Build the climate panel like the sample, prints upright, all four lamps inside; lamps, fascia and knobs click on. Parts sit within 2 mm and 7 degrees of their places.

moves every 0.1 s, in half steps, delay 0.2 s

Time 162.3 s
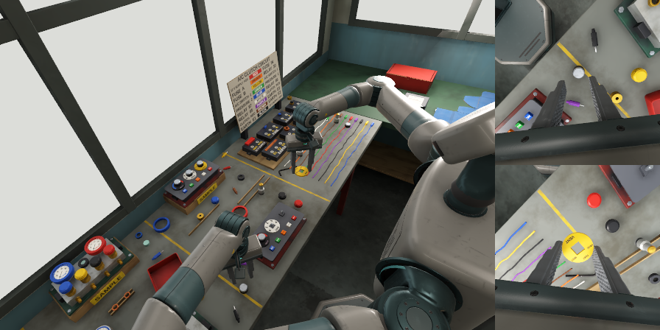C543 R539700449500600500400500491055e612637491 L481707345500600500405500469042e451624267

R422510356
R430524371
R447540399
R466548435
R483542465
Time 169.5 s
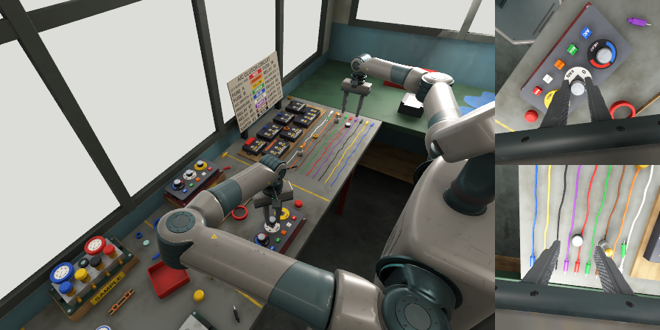C543 R619707558499600499419500559062e664635485 L508708397500600500403500476027e457624330

R499498498
hold
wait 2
R498496494 L499500496
R498496492 L498500494
hold
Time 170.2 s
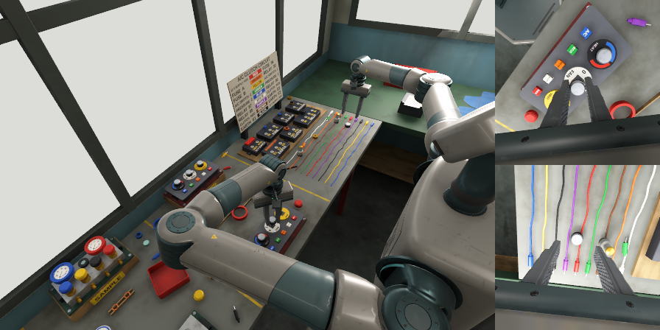C543 R619708559499600500419499559062e663635485 L508708397500600500403500476027e457624330

hold
hold
hold
R501498498500500500480 L501502498
R502502499 L501508498
R502512499 L501512498
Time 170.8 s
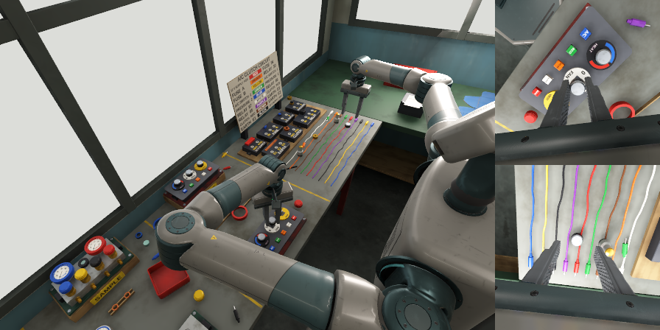C543 R618708559499600500419499559062e663635485 L507708396500600500403500476027e457624329

R502526499 L501514498
R502546499 L501516498
R502560499 L501518498
R501564498 L501520498
R499558498 L499522498
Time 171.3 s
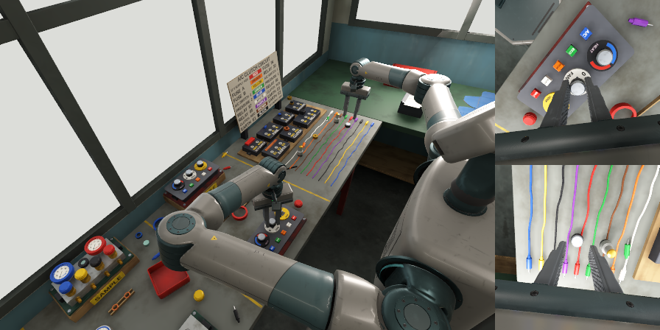C543 R619712559500600500419500559042e663636486 L507710396500600500403500476027e457626330

R499544496 L499522498
R499530496 L499522496
R499518498 L499528496
R499512498 L499532496
hold
